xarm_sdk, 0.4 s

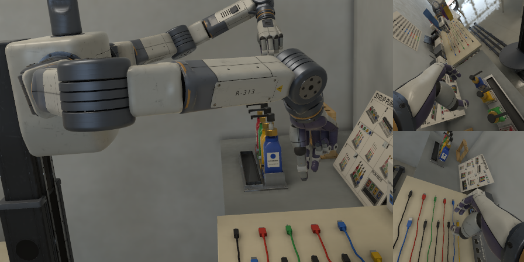R 560 -280 273, 0 -1 -100, 42 91 -1, 35, tips 14 21 124, 24 72 125, 6 72 125, -10 40 66, -22 39 60. L 567 413 399, 0 1 -100, -4 100 1, 65, tips 15 -7 124, 24 -87 126, 6 -86 125, -10 -40 66, -22 -39 59. Base. Camera 402 -1110 587, -5 96 -26, 100 3 -9
right.set_servo_cartesian([560.5, -280.2, 273.4, -179.6, 0.2, 155.1])
right.set_gripper_position(314)
right.move_thumb(14.4, 21.4, 124.2)
right.move_index(23.6, 71.6, 125.4)
right.move_middle(6.0, 72.1, 125.4)
right.move_ring(-10.2, 40.2, 65.7)
right.move_little(-21.6, 38.8, 59.6)
left.set_servo_cartesian([567.4, 413.2, 399.4, 179.5, 0.0, -177.5])
left.set_gripper_position(575)
left.move_thumb(14.8, -6.6, 124.3)
left.move_index(23.6, -86.7, 125.5)
left.move_middle(5.8, -86.4, 125.4)
left.move_ring(-9.7, -39.7, 65.8)
left.move_little(-21.6, -39.4, 59.4)
base.move(0.0, 0.0, 0.0)

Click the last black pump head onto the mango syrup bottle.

finish()
